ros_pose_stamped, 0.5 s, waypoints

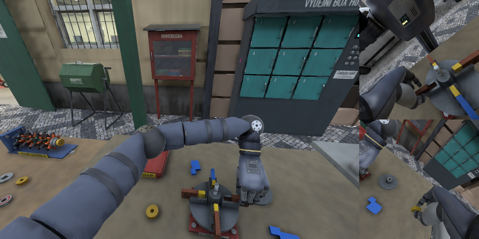R 450 -327 1053, 0 0 -100, 98 21 0, 0, tips 15 38 124, 16 58 125, 7 45 63, -10 42 56, -22 42 51. L 451 -57 921, -1 0 -100, 98 21 -1, 9, tips 15 -30 124, 15 -65 126, 6 -43 74, -10 -40 66, -21 -39 59. Base. Camera 136 31 1344, 82 30 -48, 34 -94 0
right_pose: {position: {x: 0.4502, y: -0.3271, z: 1.0528}, orientation: {x: -0.630, y: -0.776, z: 0.000, w: 0.002}}
right_gripper: {position: 0.0000}
right_thumb: {thumb_x: 0.0147, thumb_y: 0.0377, thumb_z: 0.1238}
right_index: {index_x: 0.0158, index_y: 0.0582, index_z: 0.1252}
right_middle: {middle_x: 0.0066, middle_y: 0.0449, middle_z: 0.0629}
right_ring: {ring_x: -0.0101, ring_y: 0.0425, ring_z: 0.0559}
right_little: {little_x: -0.0220, little_y: 0.0419, little_z: 0.0507}
left_pose: {position: {x: 0.4505, y: -0.0568, z: 0.9212}, orientation: {x: -0.630, y: -0.776, z: 0.002, w: 0.002}}
left_gripper: {position: 0.0094}
left_thumb: {thumb_x: 0.0149, thumb_y: -0.0296, thumb_z: 0.1244}
left_index: {index_x: 0.0153, index_y: -0.0647, index_z: 0.1256}
left_middle: {middle_x: 0.0064, middle_y: -0.0434, middle_z: 0.0744}
left_ring: {ring_x: -0.0100, ring_y: -0.0401, ring_z: 0.0664}
left_little: {little_x: -0.0213, little_y: -0.0395, little_z: 0.0591}
base: {forward: 0.0000, left: 0.0000, turn_left: 0.000}

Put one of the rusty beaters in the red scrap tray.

right_pose: {position: {x: 0.4502, y: -0.3307, z: 1.0537}, orientation: {x: -0.631, y: -0.776, z: 0.002, w: 0.001}}
right_gripper: {position: 0.0002}
right_thumb: {thumb_x: 0.0187, thumb_y: 0.0639, thumb_z: 0.1120}
right_index: {index_x: 0.0201, index_y: 0.0330, index_z: 0.1129}
right_middle: {middle_x: 0.0065, middle_y: 0.0450, middle_z: 0.0628}
right_ring: {ring_x: -0.0102, ring_y: 0.0427, ring_z: 0.0558}
right_little: {little_x: -0.0216, little_y: 0.0420, little_z: 0.0506}
left_pose: {position: {x: 0.4500, y: -0.0570, z: 0.9180}, orientation: {x: -0.630, y: -0.777, z: 0.002, w: 0.001}}
left_gripper: {position: 0.0000}
left_thumb: {thumb_x: 0.0150, thumb_y: -0.0370, thumb_z: 0.1244}
left_index: {index_x: 0.0166, index_y: -0.0534, index_z: 0.1258}
left_middle: {middle_x: 0.0064, middle_y: -0.0434, middle_z: 0.0745}
left_ring: {ring_x: -0.0100, ring_y: -0.0401, ring_z: 0.0665}
left_little: {little_x: -0.0210, little_y: -0.0395, little_z: 0.0591}
base: {forward: 0.0002, left: 0.0000, turn_left: 0.000}
